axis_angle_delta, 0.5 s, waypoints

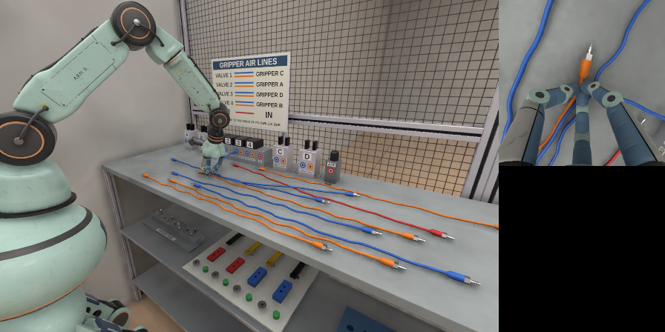R 487 -62 16, 5 34 -94, 100 0 5, 0, tips 0 -13 146, 8 1 150, 0 1 146. Base. Camera -127 -748 366, 74 58 -34, 61 -79 -2

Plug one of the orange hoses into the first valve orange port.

position: 0.0 0.1 3.0; rotation: 0.88 0.38 0.29 0.2; gripper: 1.4; thumb: 0.0 1.3 -0.6; index: -2.5 -1.1 -1.6; middle: 1.6 -1.0 -1.1
base: 0.0 0.0 0.0
